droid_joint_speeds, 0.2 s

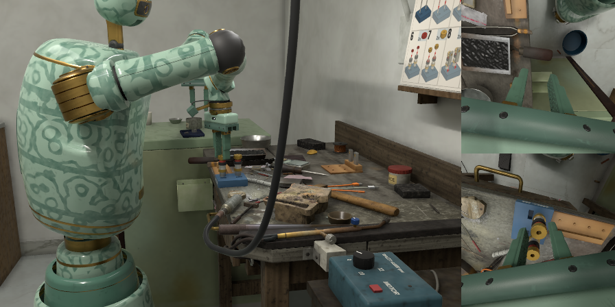R joints 121 -6 -104 99 -101 87 -140, 381 93 89, 1 -1 -100, -58 82 -2, 32. L joints 142 88 -99 144 -115 135 -85, 300 332 197, -1 0 -100, -100 8 1, 32. Torso joints 217. Base. Camera 431 -1193 376, -2 98 -22, 100 1 -2

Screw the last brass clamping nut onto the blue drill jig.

[-0.01, 0.03, 0.00, 0.03, -0.03, -0.04, 0.02, 0.87, 0.00, 0.00, 0.00, 0.00, 0.00, 0.00, 0.00, 0.71, 0.000, 0.000, 0.000, 0.00]
